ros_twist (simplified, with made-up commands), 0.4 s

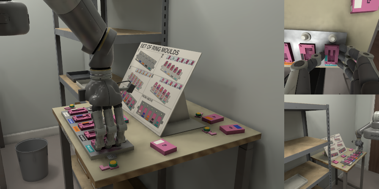R 323 -155 38, 0 -4 -100, 0 -100 4, 40, tips 0 -33 176, 30 31 178, 0 31 178, -30 30 178. Base. Camera 95 -827 376, 45 85 -28, 89 -46 0

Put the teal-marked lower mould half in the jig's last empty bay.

twist: {linear: {x: 0.001, y: -0.001, z: 0.006}, angular: {x: 0.00, y: 0.00, z: 0.00}}
gripper: {position: 0.048}
thumb: {thumb_x: 0.000, thumb_y: -0.032, thumb_z: 0.006}
index: {index_x: 0.000, index_y: 0.023, index_z: 0.003}
middle: {middle_x: 0.000, middle_y: 0.021, middle_z: 0.002}
ring: {ring_x: 0.000, ring_y: 0.023, ring_z: 0.003}
cmd_vel: {linear: {x: 0.000, y: 0.000}, angular: {z: 0.000}}
